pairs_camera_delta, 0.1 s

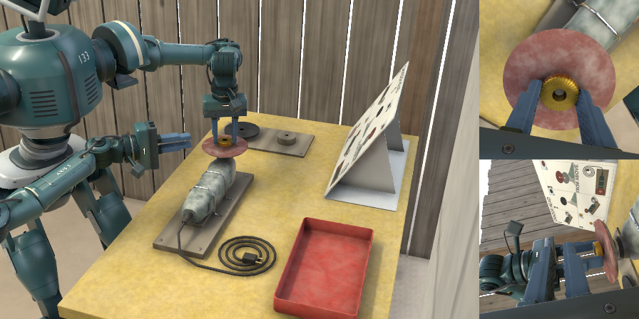R -132 -46 1411, 95 -14 28, -1 87 49, 11. L -39 -57 1535, -1 87 50, -99 6 -11, 39. Base. Camera 858, 0 -87 -49

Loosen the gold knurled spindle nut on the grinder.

R: position x=+0 y=+1 z=+0 | L: position x=+1 y=+1 z=-2 rotation rx=-0.4 ry=-25.7 rz=-14.5 grip=-9 | base forward=+0 left=+0 turn_left=+0.0
